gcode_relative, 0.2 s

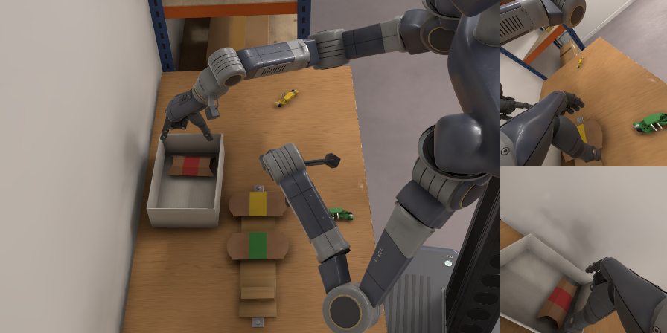R 656 -43 875, 1 -1 -100, 99 15 1, 69, tips 15 -10 124, 15 104 124, 7 44 74, -10 41 66, -22 39 59. L 398 45 845, 0 0 -100, -28 96 0, 85, tips 15 3 125, 21 -96 125, 4 -96 125, -13 -96 122, -28 -98 106. Base. Camera 249 951 1993, 16 -63 -76, -98 -19 -5

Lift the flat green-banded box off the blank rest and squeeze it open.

T1 G91 G1 X-16.2 Y1.2 Z0.5 A0.8 B0.7 C3.7 S48.7
T1 M100 (thumb) 0.1 11.5 0.5
T1 M100 (index) 0.1 -11.7 0.7
T2 G91 G1 X3.5 Y5.0 Z0.3 A0.0 B0.0 C-0.3 S84.8
